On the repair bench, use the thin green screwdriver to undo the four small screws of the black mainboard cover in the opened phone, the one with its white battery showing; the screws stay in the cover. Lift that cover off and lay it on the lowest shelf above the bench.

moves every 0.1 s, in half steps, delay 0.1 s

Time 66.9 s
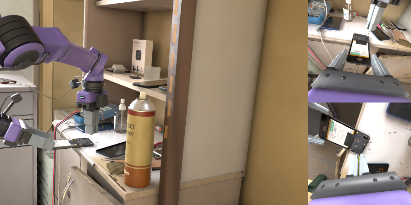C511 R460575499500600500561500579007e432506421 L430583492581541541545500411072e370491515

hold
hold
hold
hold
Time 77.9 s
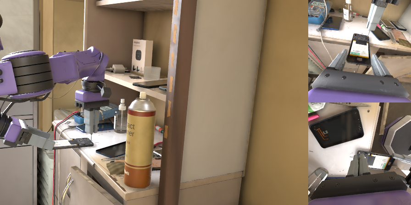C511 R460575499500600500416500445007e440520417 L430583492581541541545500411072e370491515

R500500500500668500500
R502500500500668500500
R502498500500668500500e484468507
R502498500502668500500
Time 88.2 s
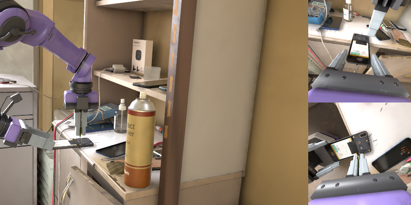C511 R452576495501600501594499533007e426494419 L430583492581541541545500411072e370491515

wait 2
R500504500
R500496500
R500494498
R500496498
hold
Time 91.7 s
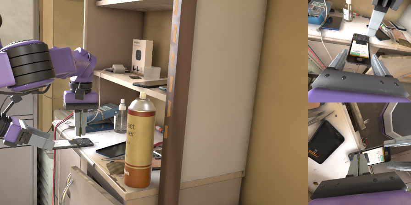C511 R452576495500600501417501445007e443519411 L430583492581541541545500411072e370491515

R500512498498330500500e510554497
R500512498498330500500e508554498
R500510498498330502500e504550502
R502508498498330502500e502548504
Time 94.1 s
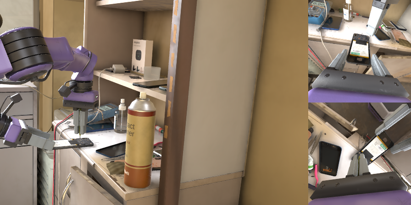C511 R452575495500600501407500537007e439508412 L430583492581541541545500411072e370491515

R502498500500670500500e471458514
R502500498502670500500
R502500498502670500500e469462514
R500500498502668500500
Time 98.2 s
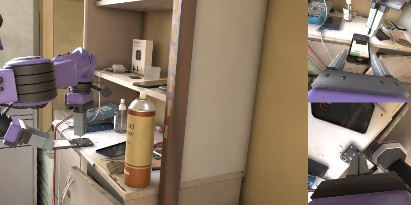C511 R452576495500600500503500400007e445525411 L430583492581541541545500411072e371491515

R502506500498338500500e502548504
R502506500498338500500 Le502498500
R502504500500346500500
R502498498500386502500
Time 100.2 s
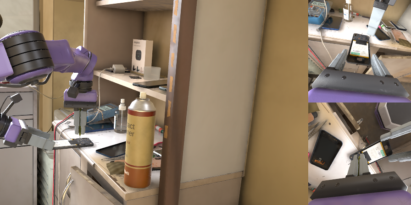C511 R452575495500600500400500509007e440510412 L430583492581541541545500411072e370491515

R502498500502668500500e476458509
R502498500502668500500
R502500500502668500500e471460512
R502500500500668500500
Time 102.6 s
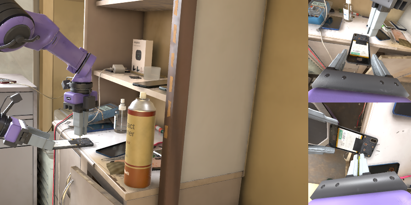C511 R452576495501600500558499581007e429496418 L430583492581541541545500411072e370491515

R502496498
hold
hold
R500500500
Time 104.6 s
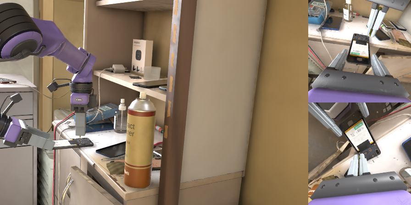C511 R452576495501600501470500595007e436503414 L430583492581541541545500411072e370491515

R498508500498330500500e531550488
R498508500498330500500e527548489
R498508500498330500500e526550491
R498508500498330500500e524550491
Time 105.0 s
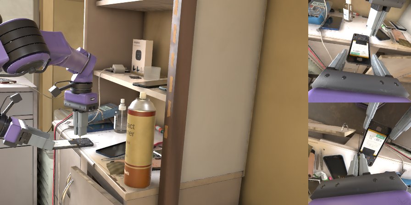C511 R452576495501600501407501536007e440510412 L430583492581541541545500411072e370491515

R500508500498330502500e520550493
R500508498498330502500e520554491
R500508498498330502500e516552497
R500508498500330500500e516552495
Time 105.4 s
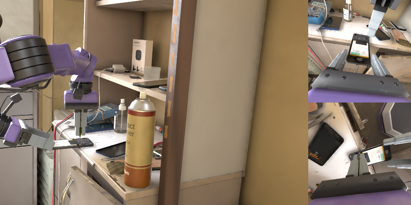C511 R452576495500600500414500449007e443517412 L430583492581541541545500411072e370491515

R500508498500330500500e512548499
R500508498500328500500e510548499
R500508498500330500500e508548502
R502508498500330500500e506548504
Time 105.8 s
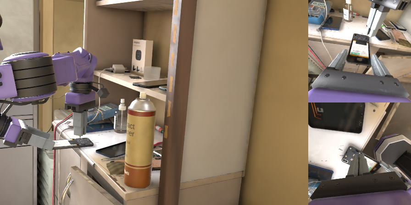C511 R452576495500600500486500401007e444524411 L430583492581541541545500411072e370491515

R502508500500330500500e504548504
R502506500500330500500e504552504
R502504500500338500500 Le504498498
R502498500500380500500
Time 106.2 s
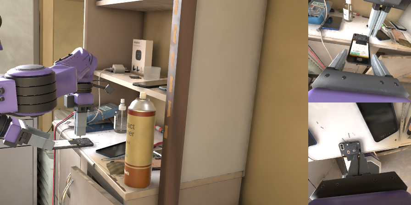C511 R452576495500600500569500427007e445531412 L430583492581541541545500411072e371491515

R500492500500436500500
R500490500500516500500
R498492500500586500500
R498496500500634500500e500458496
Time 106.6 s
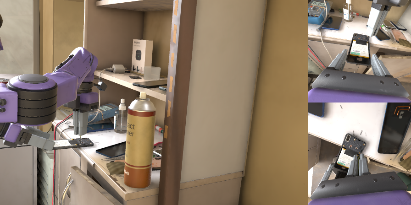C511 R452575495500600500587500450007e445531412 L430583492581541541545500411072e370491515

R500498500500656500500
R500498500502664500500e498456498
R500498500502668500500
R500500500502668500500e494456500
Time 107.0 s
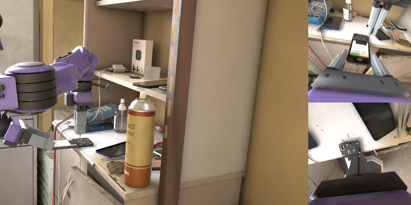C511 R452575495500600500524500403007e444524411 L430583492581541541545500411072e370491515

R500500500500668502500
R500500502500668502500e488456503
R502498502500670502500e488460503
R502498502500670500500
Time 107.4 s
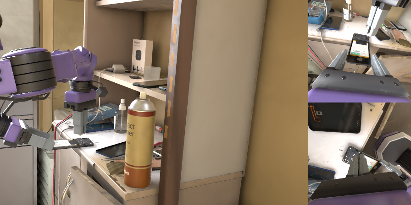C511 R452575495500600500439500420007e443517411 L430583492581541541545500411072e370491515

R502498500500668500500
R500500500500668500500e480454505
R502500500502668500500
R500500500502668500500e478458507
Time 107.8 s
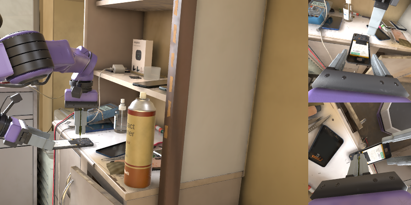C511 R452575495500600500400500498007e440510412 L430583492581541541545500411072e370491515

R502498500500670500500
R502498498500670500500e473460511
R502498498500668500500
R502500498502668500500
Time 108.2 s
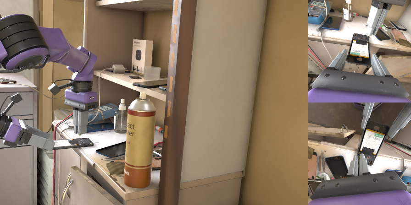C511 R452575495500600500436500577007e436503414 L430583492581541541545500411072e370491515

R500500498502668500500e467462516
R500500498502670500500
R500502500500660500500
R500502500500620500500
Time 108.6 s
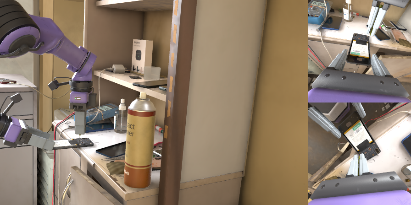C511 R452575495501600500520500598007e430497417 L430583492581541541545500411072e370491515

hold
hold
hold
hold
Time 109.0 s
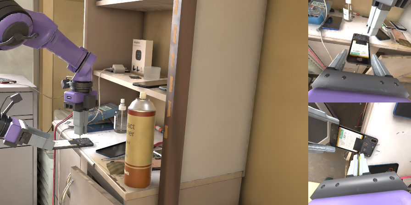C511 R452575495501600500557500582007e427496418 L430583492581541541545500411072e370491515

hold
R500502500
R502504500
R502508500
R500512500
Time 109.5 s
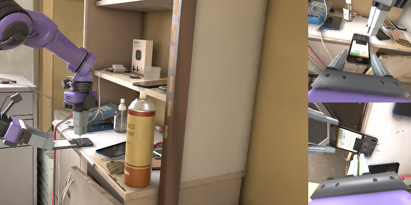C511 R452576495501600500558500582007e427496419 L430583492581541541545500411072e370491515

hold
hold
R500508500
hold
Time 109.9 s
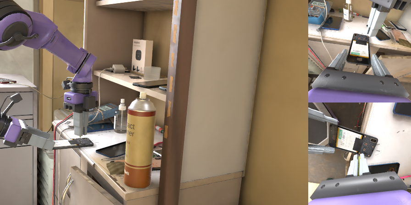C511 R452576495501600500558500582007e427496419 L430583492581541541545500411072e370491515

hold
R500508500500454500500e519514489
R500508500500406500500e531524484
R500508500500368502500e539532480
R500508500500350502500e541538482
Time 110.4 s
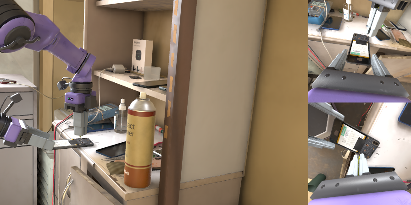C511 R452576495501600500526500597007e431498417 L430583492581541541545500411072e370491515

R500508500498344502500e537540482
R500508500498340500500e535542484
R498508500498340500500e533544486
R498508500500340500500e533546488
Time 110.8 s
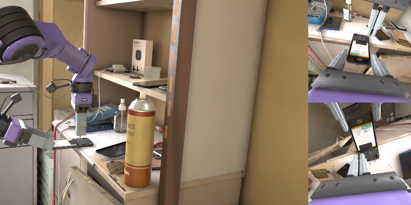C511 R452576495501600500446500584007e436504414 L430583492581541541545500411072e370491515

R498508500500340502500e529546486
R498508500498340502500e525546487
R500508500498340500500e524548491
R500508500498340500500e522548493
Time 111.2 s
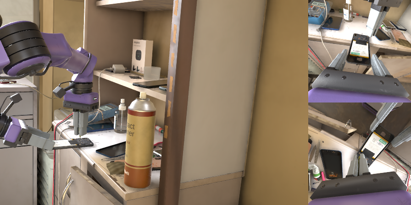C511 R452576495501600500401500516007e440510413 L430583492581541541545500411072e370491515

R500508498500340500500e522548491
R500508498500340500500e520548493
R500508498500340500500e518550493
R500508498498340500500e514550497
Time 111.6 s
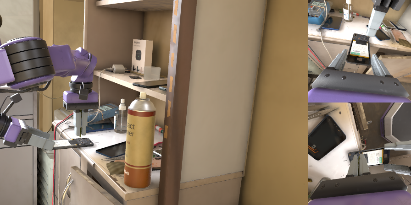C511 R452576495500600501422501437007e443517411 L430583492581541541545500411072e370491515

R500508498498340500500
R500508498500340500500
R502508498500342500500e508544500
R502508498500340500500e508548498
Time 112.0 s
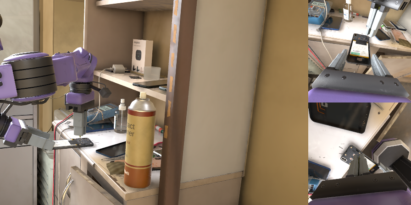C511 R452576495500600500495500400007e444523411 L430583492581541541545500411072e370491515

R502508500500340500500e506550500
R502508500500340500500e504548500
R502508500500340500500e502548502
R502508500500340500500e500546504
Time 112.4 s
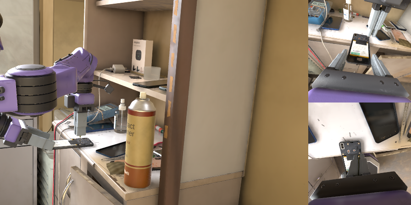C511 R452576495500600500572500430007e445530412 L430583492581541541545500411072e371491515

R502508500500340500500e498546504
R502508500500340500500e496548508
R502506500500340500500e495548510
R502504500500348500500
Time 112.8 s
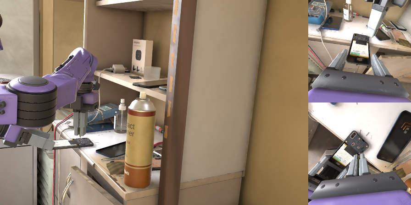C511 R452576495500600500600500507007e444536412 L430583492581541541545500411072e370491515

R502496500500388500500
R500486500500432500500
R500484500
hold
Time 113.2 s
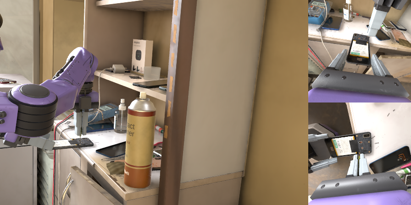C511 R452575495500600500585500553007e444538413 L430583492581541541545500411072e370491515

hold
hold
hold
R500500500500548500500e502488500
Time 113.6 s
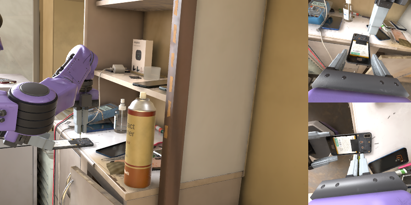C511 R452574495500600500584500554007e444538413 L430583492581541541545500411072e370491515

R500500500500598500500
R500500500500638500500e506466494
R498498500502654500500
R498500502502660500500e502462498
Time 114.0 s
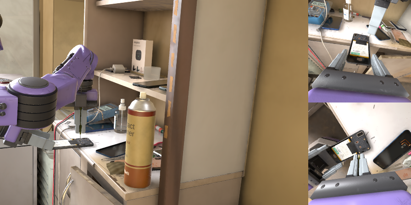C511 R452574495500600500600500499007e444533412 L430583492581541541545500411072e370491515

R496500504502662500500 Le500500500
R494500508500662502500e494458506
R495498512500662502500e492458506
R493498516500662502500e487456513
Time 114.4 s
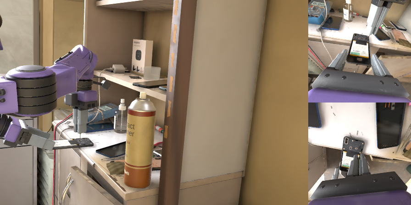C511 R451574496500600500564500423007e444527413 L430583492581541541545500411072e370491515

R491498518500664500500e485458515
R491500520500664500500e483462517
R489500523500664500500e479460521
R491500524500662500500e475460523
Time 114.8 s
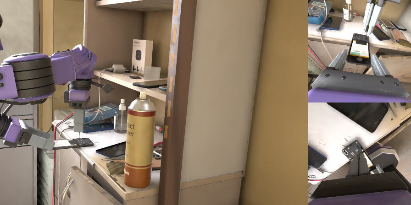C511 R450574499499600500483500402007e441521415 L430583492581541541545500411072e370491515

R491498524500662500500e473462525
R489498525502662500500e473462525
R489498525502664500500e471466526
R491498524500664500500e467468526
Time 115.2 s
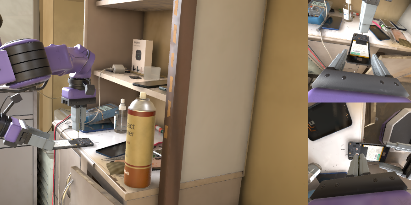C511 R448574503500600500414500449007e437515419 L430583492581541541545500411072e370491515

R491498522500664500500e468472530
R491498522500664500500e465474528
R493500520500662500500e465476526
R493500516502662500500e469476526
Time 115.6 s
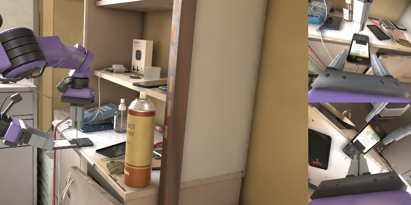C511 R447574506500600500406500534007e432511424 L430583492581541541545500411072e370491515

R495498514502662500500e469476524
R495500510500664500500e467476520
R496498508500664500500e469478518
R498498504500664500500e471478516
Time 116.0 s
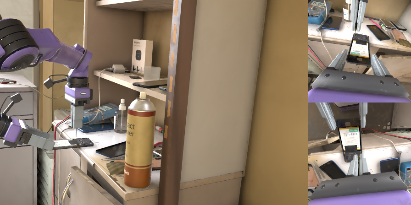C511 R446574508500600500465500594007e427507427 L430583492581541541545500411072e370491515

R498500502502662500500
R502500500502662500500
R500504500502662500500e473480511
R500506500500664500500
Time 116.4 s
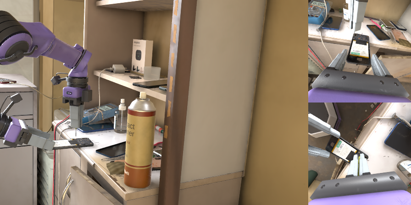C511 R446574508500600500548500588007e422503429 L430583492581541541545500411072e370491515

R500508498500656500500
R500506498500616500500
hold
hold
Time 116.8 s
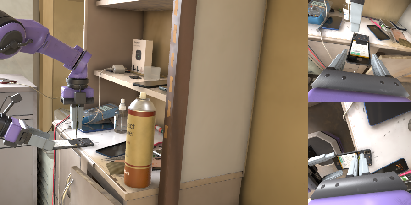C511 R446575508500600500593500537007e419502431 L430583492581541541545500411072e370491515

R500500500500510500500
hold
hold
hold
